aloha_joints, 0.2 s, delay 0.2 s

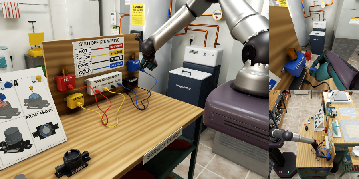R joints 36 58 38 91 66 -52 -8, 682 -204 161, 62 -1 -78, -1 -100 0, 1, tips 17 34 124, 16 57 125, 7 45 63, -10 43 56, -22 42 51. Torso joints 824. Base. Camera -40 624 467, 64 -68 -37, -72 -69 2
[0.636, 1.017, 0.657, 1.583, 1.151, -0.912, -0.139, 0.01, 0.017, 0.034, 0.124, 0.016, 0.057, 0.125, 0.007, 0.045, 0.063, -0.010, 0.043, 0.056, -0.022, 0.042, 0.051, 0.824, 0.000, 0.000, 0.000]

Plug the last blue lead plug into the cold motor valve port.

[0.650, 0.996, 0.662, 1.634, 1.146, -0.936, -0.100, 0.00, 0.018, 0.041, 0.122, 0.017, 0.050, 0.122, 0.007, 0.045, 0.063, -0.010, 0.043, 0.056, -0.021, 0.041, 0.052, 0.824, 0.000, 0.000, 0.000]
